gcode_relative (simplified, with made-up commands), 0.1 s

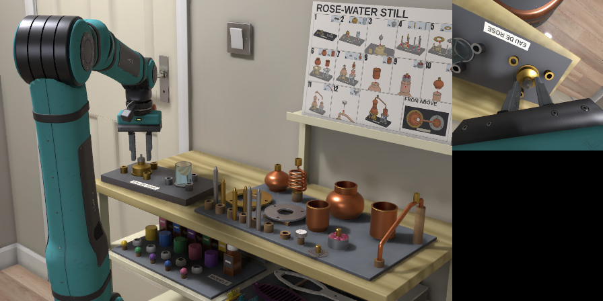R 385 324 69, 0 1 -100, -79 62 0, 31. Camera -443 -1133 598, 58 76 -29, 80 -61 0

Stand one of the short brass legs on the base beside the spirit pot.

G91 G1 X0.1 Y0.0 Z2.8
